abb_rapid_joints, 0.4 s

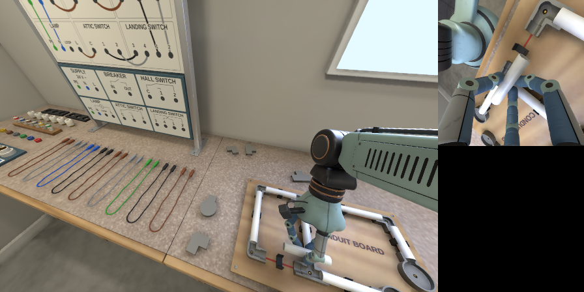R joints -5 -11 120 4 84 12, 223 37 68, -45 4 -89, 88 -13 -45, 18, tips 0 -21 147, 11 10 144, -11 10 145. Torso joints 79. Base. Camera 87 224 483, 75 12 -65, 16 -99 0
MoveAbsJ [-5.0,-11.1,120.2,3.6,84.3,12.1], vmax, fine, tool0;
g_MoveTo 17.8;
Set_thumb [0.0,-20.7,147.3];
Set_index [11.0,10.2,144.2];
Set_middle [-11.1,10.2,144.9];
Set_torso [79.3];
Set_base [0.0,0.0,0.0];

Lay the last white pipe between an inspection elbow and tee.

MoveAbsJ [-12.3,-8.9,121.2,7.2,83.2,18.3], vmax, fine, tool0;
g_MoveTo 3.1;
Set_thumb [0.0,-11.5,143.2];
Set_index [9.2,4.9,142.7];
Set_middle [-8.9,4.9,142.7];
Set_base [-0.1,0.0,0.0];
